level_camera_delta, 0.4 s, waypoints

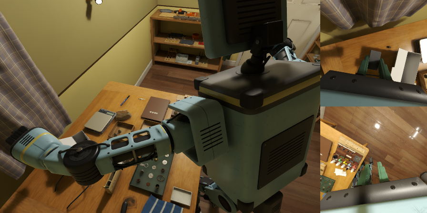R 398 509 891, 0 100 0, 89 0 45, 23. L -543 696 365, -24 95 22, 71 1 70, 27. Base. Camera 843, 0 72 69, 100 0 0

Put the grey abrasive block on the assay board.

R500500500 L633482574500555500495 B500500500
